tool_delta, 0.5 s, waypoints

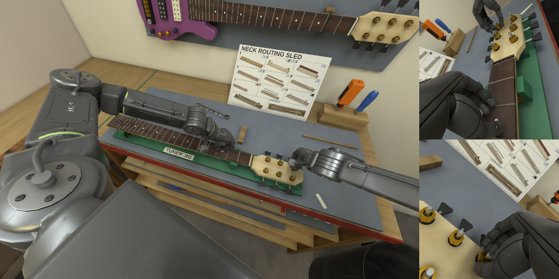R 313 544 306, -7 100 2, 33 0 95, 19, tips 13 22 105, 18 56 105, 4 52 103, -10 57 102, -23 58 92. L 57 535 364, 2 100 0, -97 2 -24, 20, tips 12 -24 104, 18 -58 106, 3 -55 105, -11 -56 102, -23 -58 92. Base. Head 33 52. Camera 617, 0 79 61, 100 0 0

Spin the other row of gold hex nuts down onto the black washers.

R600507508500500501501t500501500i500499500m499504502r500500500l500500500 L499501510498500500492t501495499i500506499m500501500r500500500l500500500 B500499500 E500500
